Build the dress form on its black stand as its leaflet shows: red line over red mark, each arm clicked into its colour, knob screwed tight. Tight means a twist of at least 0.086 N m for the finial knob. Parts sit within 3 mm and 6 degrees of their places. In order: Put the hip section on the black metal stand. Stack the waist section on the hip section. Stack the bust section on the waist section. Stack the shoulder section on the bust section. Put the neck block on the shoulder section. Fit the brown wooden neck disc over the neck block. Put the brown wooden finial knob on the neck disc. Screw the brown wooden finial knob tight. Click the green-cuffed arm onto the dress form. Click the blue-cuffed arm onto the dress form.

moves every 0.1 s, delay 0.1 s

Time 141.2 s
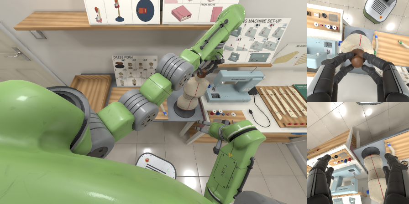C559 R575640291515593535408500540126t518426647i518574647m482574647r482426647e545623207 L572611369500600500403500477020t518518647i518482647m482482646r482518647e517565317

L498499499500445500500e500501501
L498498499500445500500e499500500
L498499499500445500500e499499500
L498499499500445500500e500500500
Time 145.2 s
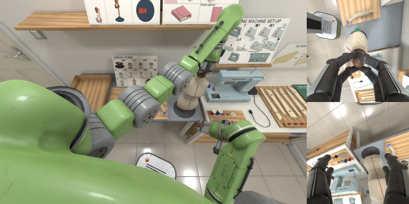C559 R575640291515593535408500540126t518426647i518574647m482574647r482426647e545623207 L572611369500600500532500595000t520502644i518491646m482496644r482508647e520576319

L498500498500556500500t498495498i500516493m500510496r500483492
L498500499500556500500t498495498i500517493m500509496
L498500499500556500500
L498500499500552500500t498494497m500510495r500482491
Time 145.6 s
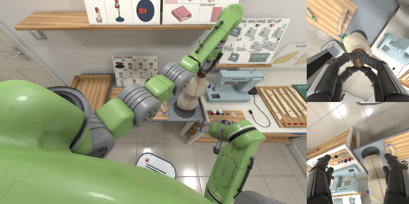C559 R576640291515593535408500540126t518426647i518574647m482574647r482426647e545623207 L572611369500600500591500541000t520501644i518491647m482498644r482508647e520576320

L499500499500533499500i500518492
L499500499
L498500498500502500500
hold
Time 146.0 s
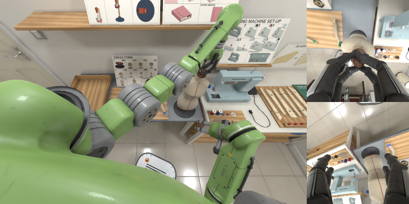C559 R576640291515593535408500540126t518426647i518574647m482574647r482426647e545623207 L572611369500600500600500503000t520501644i518491647m482498644r482508647e520576320

hold
L499500499500486500500
L499500499500472500500
L498500499500467500500r500482492
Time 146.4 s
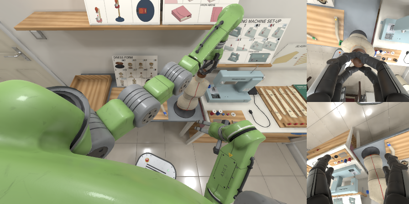C559 R576640291515593535408500540126t518426647i518574647m482574647r482426647e545623207 L572611369500600500599500517000t520502645i518492647m482497644r482508647e520576319

L498500498500469500500m500510495r500483492
L498500499500480500500t499500499i500508496m500503498r500493496
Lt499514501i500492499m500488501r500509499
Lt499523501i500480500m500478502r500521500
